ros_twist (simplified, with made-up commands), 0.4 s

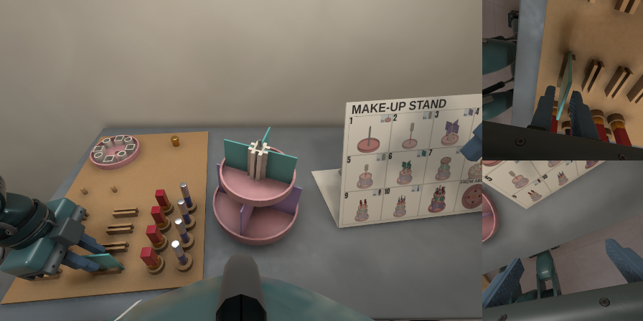R 302 -351 320, -1 -1 -100, -16 -99 1, 110. L 271 280 79, 2 -26 -97, 100 9 0, 21. Base. Camera 111 0 498, 71 0 -70, 0 -100 0

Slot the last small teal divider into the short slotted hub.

right_twist: {linear: {x: 0.000, y: 0.000, z: 0.000}, angular: {x: 0.00, y: 0.00, z: 0.00}}
right_gripper: {position: 0.110}
left_twist: {linear: {x: 0.000, y: 0.000, z: -0.022}, angular: {x: 0.00, y: 0.00, z: 0.00}}
left_gripper: {position: 0.021}
cmd_vel: {linear: {x: 0.000, y: 0.000}, angular: {z: 0.000}}
